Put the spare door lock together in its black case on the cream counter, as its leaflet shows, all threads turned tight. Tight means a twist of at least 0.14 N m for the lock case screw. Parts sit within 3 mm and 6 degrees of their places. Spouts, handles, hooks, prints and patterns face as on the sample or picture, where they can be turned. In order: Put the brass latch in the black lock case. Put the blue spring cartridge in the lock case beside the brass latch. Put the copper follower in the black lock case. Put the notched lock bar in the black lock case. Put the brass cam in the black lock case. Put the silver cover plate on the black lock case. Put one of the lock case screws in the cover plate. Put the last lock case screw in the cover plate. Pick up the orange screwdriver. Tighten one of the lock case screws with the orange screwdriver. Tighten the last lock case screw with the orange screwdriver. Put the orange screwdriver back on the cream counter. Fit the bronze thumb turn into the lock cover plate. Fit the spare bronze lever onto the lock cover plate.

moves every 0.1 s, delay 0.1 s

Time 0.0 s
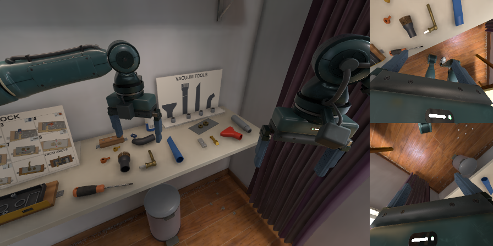C532 R554565310500600500402500521110e615522268 L466569342500600499598500480110e400526307 E512532

hold
E510501
E536504
E569507
E597510
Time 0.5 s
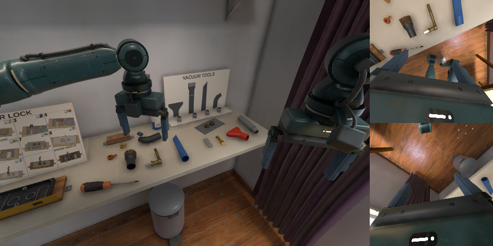C532 R560565306500600500404500528110e618522260 L474569344500600499596500473110e406526314 E516533

E609510
E598509
E568506
hold
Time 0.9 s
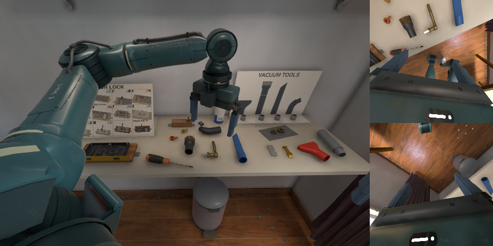C535 R586564275500600500424500565110e620521209 L523568344500600499577500436110e449525345 E540535

hold
hold
hold
hold
hold
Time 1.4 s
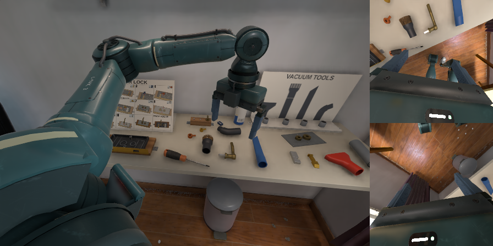C535 R589564267500600500429500571110e618521199 L533568342500600499571500430110e459525349 E545535

hold
B506498495
B519494484
B535489470
B547485460
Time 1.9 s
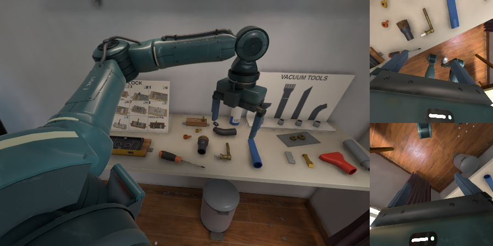C535 R589564267500600500429500571110e617521200 L533568342500600499571499430110e456525348 E545535

B553482455
B552482456
B545485461
B533489471
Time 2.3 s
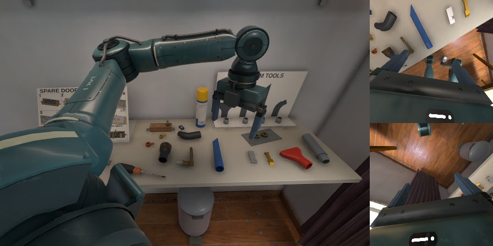C535 R589564267500600500429500571110e615521199 L533568342500600499571500430110e454525347 E545535

B518494484
hold
hold
hold
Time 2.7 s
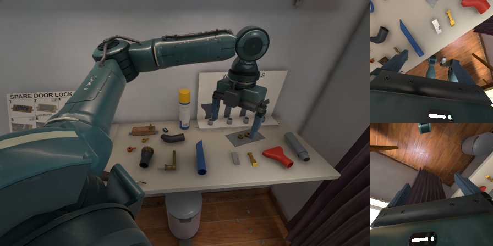C535 R589564267500600500429500571110e618521199 L533568342500600499571500430110e459525349 E545535

hold
hold
hold
L507505504500496500460
L515510508500491500460
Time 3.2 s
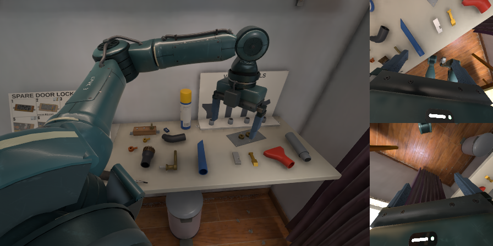C535 R589564267500600500429500571110e618521199 L533568342500600499571500430110e459525349 E545535

L525518513500485500460
L532523517500480500460
L537528519500477500460
L536530520501476500460
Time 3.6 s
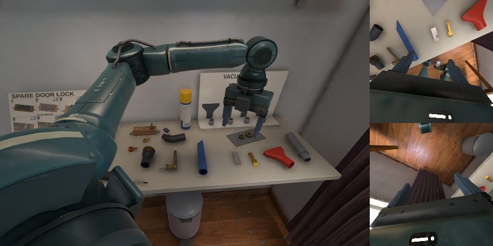C535 R589564267500600500429500571110e618521199 L542575347500600499584500445079e468527349 E545535

L535533519501476500460e534510495
L533536518501476499500
L527538514501477499500
L520539511500479499500
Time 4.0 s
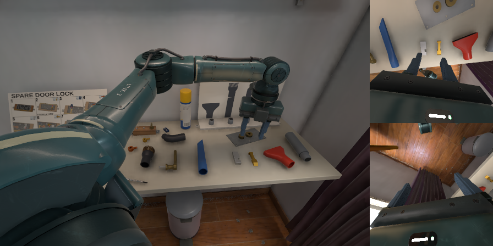C535 R589564267500600500429500571110e618520199 L558590355500600499598500481038e485533347 E545535

L511532506500485500500
L504524502500492500500
L501512500501497499500
hold
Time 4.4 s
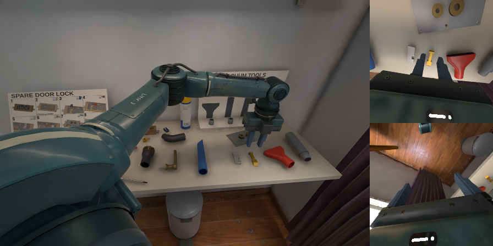C535 R589564267500600500429500571110e618520199 L562601357499600499600501499030e489538346 E545535

hold
hold
hold
L500506501
L500512501
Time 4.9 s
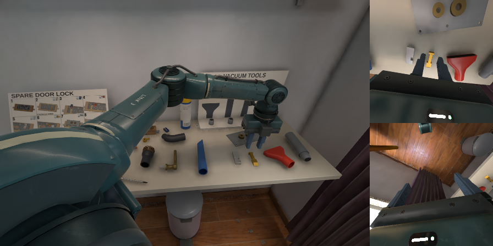C535 R589564267500600500429500571110e618520199 L562602357500600500600500500030e488539346 E545535

L500516501
L500516500
L500514500e503503500
L500511500
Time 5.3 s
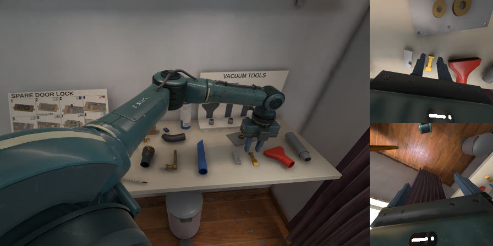C535 R589564267500600500429500571110e618520199 L562608358500600500600500500030e489542346 E545535

L500506500
L500503500
hold
L500500500500500500470
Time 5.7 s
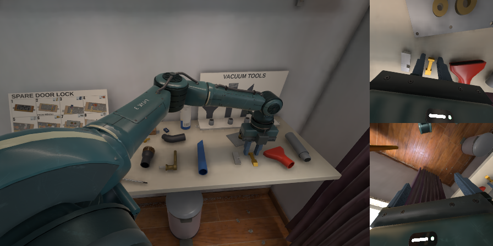C535 R589564267500600500429500571110e618521199 L562612358500600500600500500030e489543346 E545535

hold
hold
hold
hold
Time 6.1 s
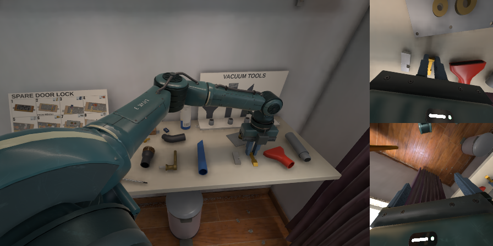C535 R589564267500600500429500571110e618521199 L562612358500600500600500500015e489543346 E545535

hold
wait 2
L500489500
L499477500500501500500
L495463500500504500500
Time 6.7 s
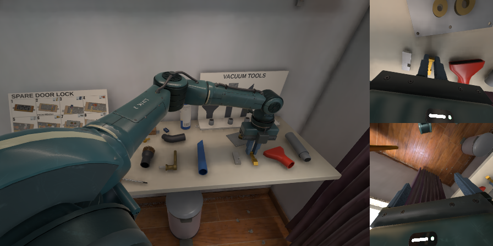C535 R589564267500600500429500571110e618521199 L562609358500600500600500499014e489542346 E545535

L487455501500508500500
L474454502499510500500
L463461502499510501500e463479507
L454471502500510501500
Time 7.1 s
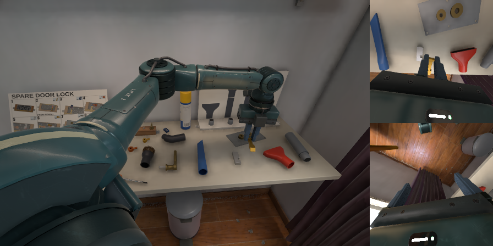C535 R589564267500600500429500571110e618521199 L555592358500600499599499488014e482535348 E545535

L449478502500510501500
L446485503500510500500
L444490503499511500500
L444494503499511501500
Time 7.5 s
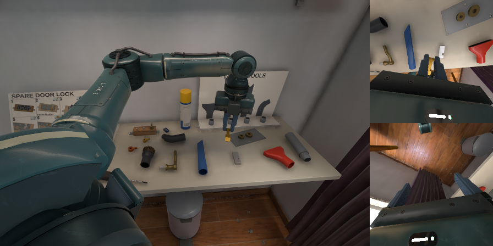C535 R589564267500600500429500571110e618521199 L531582359501600500596499472014e456531350 E545535

L444497503500510501500
L445499503500510501500
L444501503500510501500
L443502503500510501500
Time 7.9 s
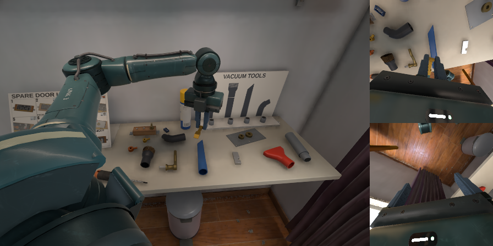C535 R589564267500600500429500571110e618521199 L510582360500600500591500459014e439533347 E545535

L445504503500510500500
L446505503499510500500
L444506503499511501500
L446506503500510501500
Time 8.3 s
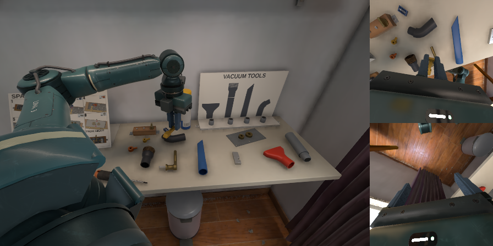C535 R589564267500600500429500571110e618521199 L487583362501600500584499446014e419538338 E545535

L449506503500509501500
L460505502500507501500
L473504502500505501500
L487502501500503500500
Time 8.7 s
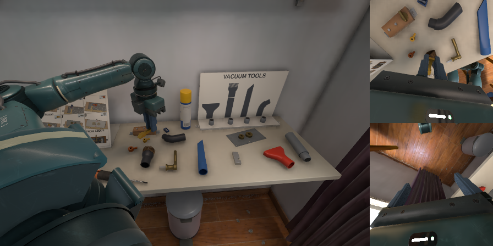C535 R589564267500600500429500571110e618521199 L468586363500600500577500436014e405543326 E545535

hold
hold
hold
B500500503
B502498510
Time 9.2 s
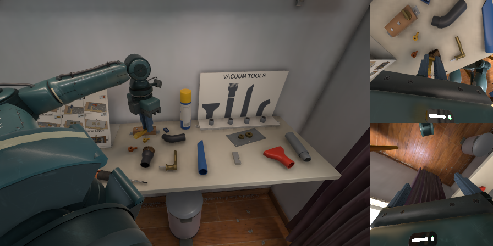C535 R589564267500600500429500571110e618521199 L466586363500600500576500435014e403544324 E545535

B506496522
L500500500 B509494534
B512493545
B515491555
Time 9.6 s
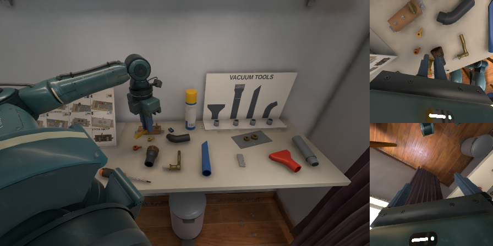C535 R589564267500600500429500571110e618521199 L466586363500600500576500435014e403543324 E545535

B518490563
B520489570
B521489576
B522488579
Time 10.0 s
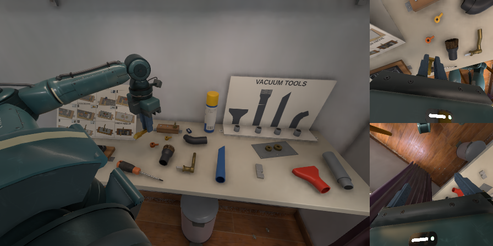C535 R589564267500600500429500571110e618521199 L466586363500600500576500435014e403544324 E545535

B523487582
B522488581
B522488580
B521489576
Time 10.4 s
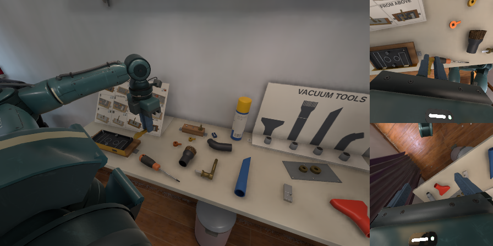C535 R589564267500600500429500571110e618521199 L466586363500600500576500435014e403544324 E545535

B519489570
B517490563
B515491555
B513493545
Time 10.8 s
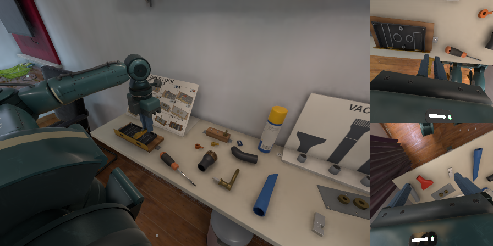C535 R589564267500600500429500571110e618521199 L466586363500600500576500435014e403544324 E545535

L500500500500500501500 B509495534
B506496522
B503498511
hold
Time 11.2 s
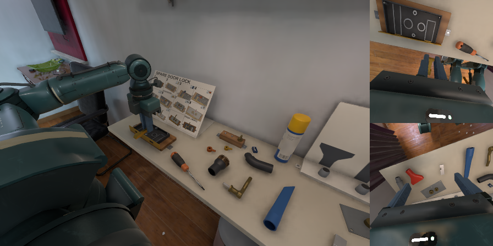C535 R589564267500600500429500571110e618521199 L466586363500600500576500435014e403543324 E545535

hold
hold
hold
L498500510
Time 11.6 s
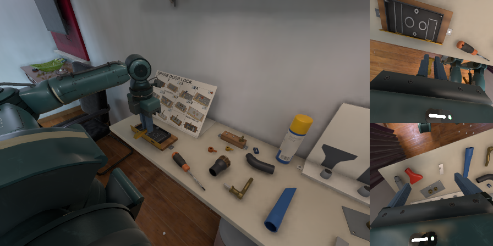C535 R589564267500600500429500571110e618521199 L466586363500600500576500435014e403543324 E545535

L495501522
L492502537
L489504547
L488507552
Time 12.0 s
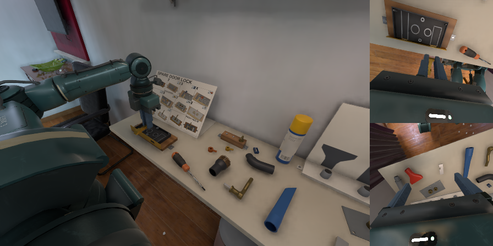C535 R589564267500600500429500571110e618521199 L464587371500600500576500435014e405543326 E545535

L488512552
L490520546
L491528538
L495528523501500499500
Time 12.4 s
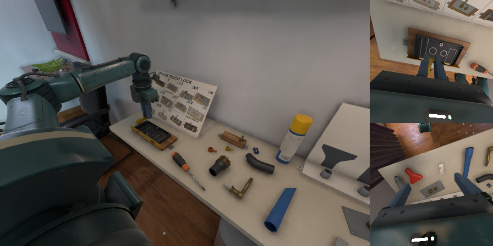C535 R589564267500600500429500571110e618521199 L460592392500600499576500435014e413541334 E545535

L498523509
L500513501
L500505500
hold
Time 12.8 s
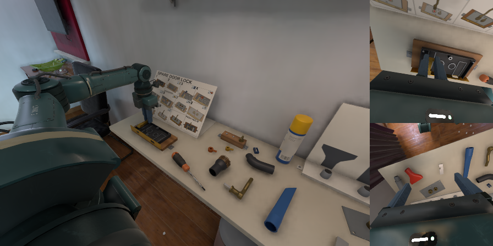C535 R589564267500600500429500571110e618521199 L458601398501600500576499435014e416542336 E545535

hold
L500506499
L499512498499500500500
L499514498
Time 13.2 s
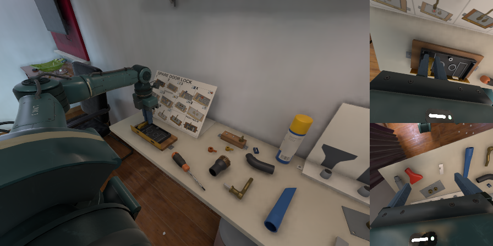C535 R589564267500600500429500571110e618521199 L458603398501600500576499435014e416542336 E545535

L499511498
L498506496
L495502494
L494499493
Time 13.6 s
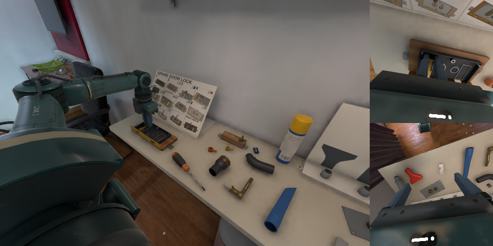C535 R589564267500600500429500571110e618521199 L458607397501600500576499435014e415542335 E545535

L494499493
hold
hold
L500500500
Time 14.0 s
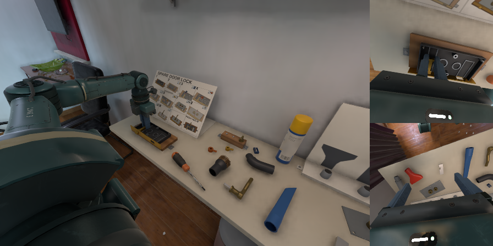C535 R589564267500600500429500571110e618521199 L456607395501600499576499435014e412543333 E545535

hold
L500500500500500500510
L500500500500500500507
hold
hold
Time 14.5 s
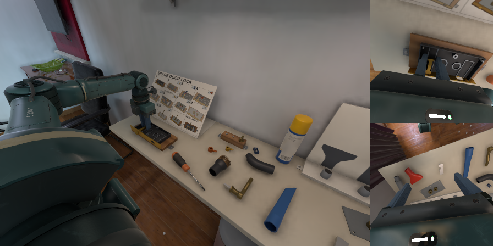C535 R589564267500600500429500571110e618521199 L456607395501600499576499435021e413543333 E545535

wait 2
L500489500
L503477499500499500500
L515467496500496500500
L530466492500494500508
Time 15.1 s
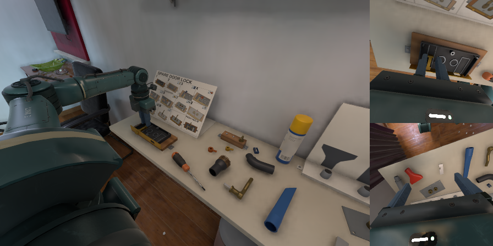C535 R589564267500600500429500571110e618521199 L457601394501600500577499436021e412542333 E545535

L544472488500493500500
L550481486500492500500
Re500500500 L554488484500492500500e524492516
L555491484500492500500
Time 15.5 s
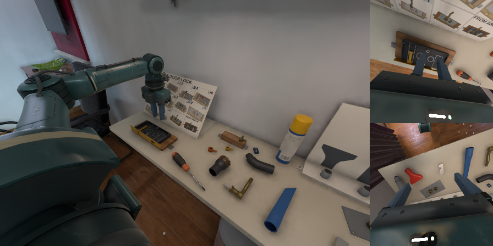C535 R589564267500600500429500571110e618521199 L475590389501600500583499445029e418541337 E545535

L555493485500492500500
L555496484499492500500
L554498484500493500500
L553499485500493499500
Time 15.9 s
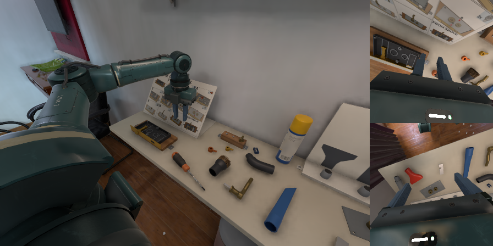C535 R589564267500600500429500571110e618521199 L501588381500600499590500456029e434538346 E545535

L550499486500493499500e537493511
L547500487500493500500
L544500487500494500500
L543501488500494499500
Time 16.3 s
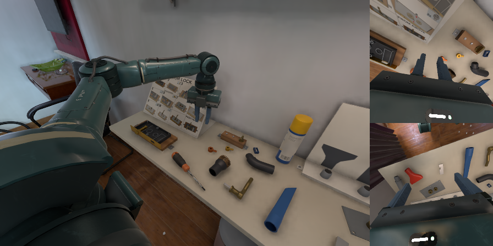C535 R589564267500600500429500571110e618521199 L518587376500600500593500464029e446535349 E545535

L543501488500494499500
L544502488500494500500
L547504486500494500500
L551505486500493500500e547498496
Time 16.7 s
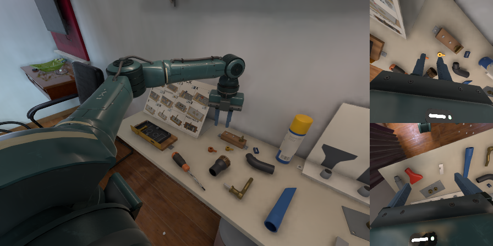C535 R589564267500600500429500571110e618521199 L536588371500600499596500472029e462535351 E545535

L552507486500493500500e550500493
L550509486500493500500e549503490
L544512487500493499500e543506489
L537513489501494499500e535505488
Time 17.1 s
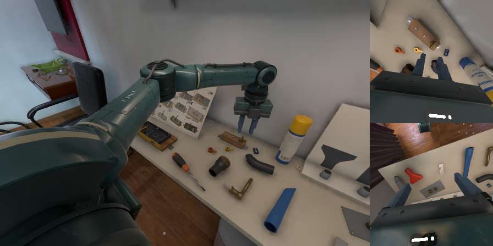C535 R589565267500600500429500571110e618521199 L558592365499600499598500482029e482537348 E545535

L527516492501496500500
L521518494500497500500
L512520497500497500500
L505518499500498499500
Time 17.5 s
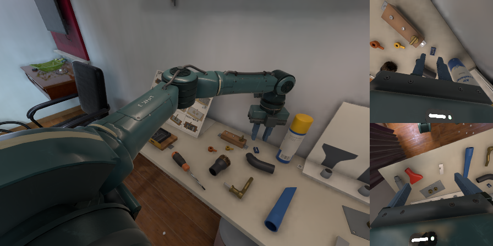C535 R589563267500600500429500571110e618520199 L569598362499600499599500488029e495538343 E545535

L502511500
L500504500
hold
L500500500
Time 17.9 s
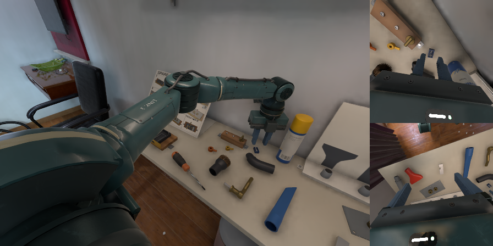C535 R589563267500600500429500571110e618520199 L569602362500600499599500490029e497541343 E545535

L500501500
L500506500
L499512500500499500500
L500516500
L500516499
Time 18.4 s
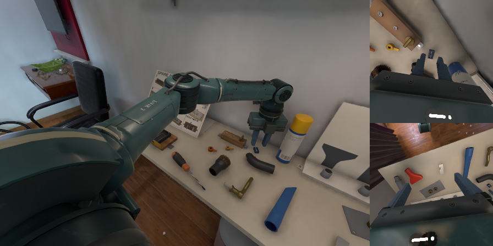C535 R589563267500600500429500571110e618520199 L569604362500600499599499490029e497542343 E545535

L500513499
L499511500
L500507500
hold
